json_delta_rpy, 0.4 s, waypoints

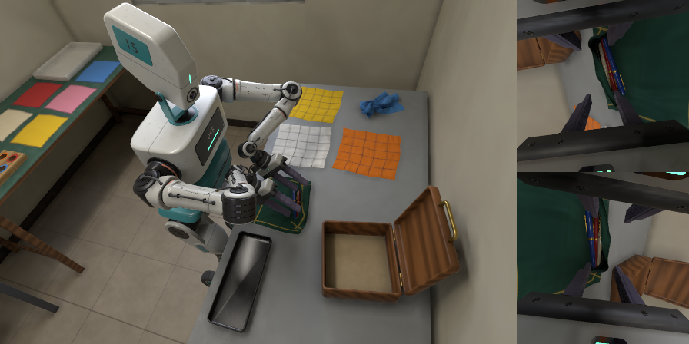R 424 -61 51, 76 -1 -65, 65 0 76, 55. L 426 60 51, 75 -1 -66, -66 1 -75, 55. Base. Camera 621 -632 1052, -29 56 -77, 94 29 -15

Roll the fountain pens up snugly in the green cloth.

{"right": {"position": {"x": 4.3, "y": -0.7, "z": 4.4}}, "left": {"position": {"x": 4.4, "y": 0.0, "z": 4.0}, "rotation": {"roll": 0.0, "pitch": -0.1, "yaw": 0.0}}}
